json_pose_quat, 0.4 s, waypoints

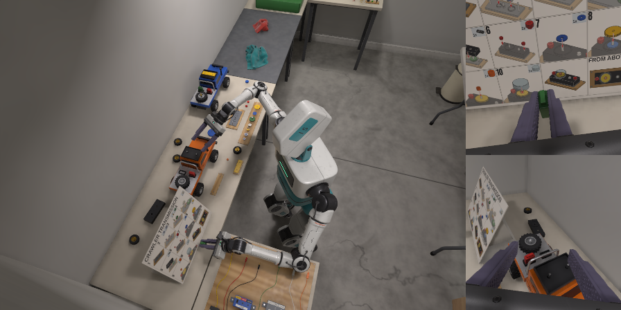R 518 -324 1122, 81 26 -53, 31 -95 0, 90. L 657 143 881, 67 -47 -57, -57 -82 0, 15. Base. Camera 546 661 2441, -12 -54 -84, -95 31 -7
{"right": {"position": [0.518, -0.324, 1.122], "rotation": [0.075, -0.863, -0.137, -0.481], "gripper": 0.090}, "left": {"position": [0.657, 0.143, 0.881], "rotation": [0.138, 0.846, -0.265, 0.441], "gripper": 0.015}, "base": [0.000, 0.000, 0.000]}

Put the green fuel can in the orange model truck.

{"left": {"position": [0.682, 0.171, 1.040], "rotation": [0.078, 0.874, -0.155, 0.453], "gripper": 0.012}}
